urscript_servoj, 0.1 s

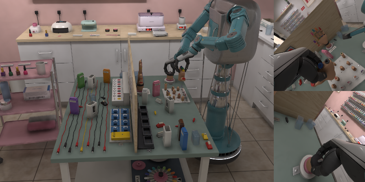R joints 43 -2 -80 74 7 -105 120, 410 -8 71, 0 0 -100, 65 -76 0, 41, tips 13 16 124, 22 70 125, 5 74 126. L joints 65 69 -94 136 23 -68 82, 377 253 202, 0 0 -100, -100 0 0, 24, tips 15 -25 124, 21 -64 125, 5 -64 124. Torso joints 418. Base. Camera 765 1960 921, -5 -89 -45, -100 5 0
servoj([0.7496, -0.0414, -1.4010, 1.2908, 0.1282, -1.8366, 2.1000]) # right
rq_move(146) # right
set_thumb([0.013, 0.016, 0.124]) # right
set_index([0.022, 0.070, 0.125]) # right
set_middle([0.005, 0.074, 0.126]) # right
servoj([1.1397, 1.2049, -1.6339, 2.3689, 0.4092, -1.1852, 1.4314]) # left
rq_move(190) # left
set_thumb([0.015, -0.025, 0.124]) # left
set_index([0.021, -0.064, 0.125]) # left
set_middle([0.005, -0.064, 0.124]) # left
set_torso([0.418])
set_base([0.000, 0.000, 0.0000])

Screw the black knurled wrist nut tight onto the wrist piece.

servoj([0.7626, -0.0634, -1.4009, 1.2508, 0.1702, -1.8718, 2.1747]) # right
rq_move(187) # right
set_thumb([0.018, 0.037, 0.120]) # right
set_index([0.020, 0.058, 0.122]) # right
set_middle([0.005, 0.065, 0.123]) # right
servoj([1.1404, 1.2046, -1.6334, 2.3749, 0.4086, -1.1918, 1.4331]) # left
rq_move(229) # left
set_thumb([0.016, -0.045, 0.118]) # left
set_index([0.021, -0.054, 0.122]) # left
set_middle([0.004, -0.054, 0.120]) # left
set_base([0.000, 0.000, -0.0001])
